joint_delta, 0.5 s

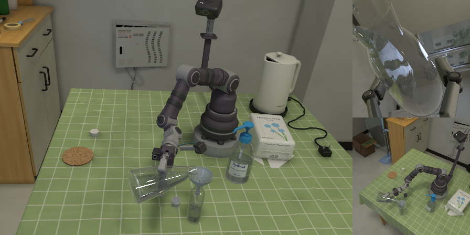R joints -34 65 10 86 -52 -39 -140, 239 397 178, 24 97 -1, 2 1 100, 62. Camera 310 964 680, -14 -85 -50, -99 11 9

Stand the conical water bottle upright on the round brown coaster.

R513473534511603573661491
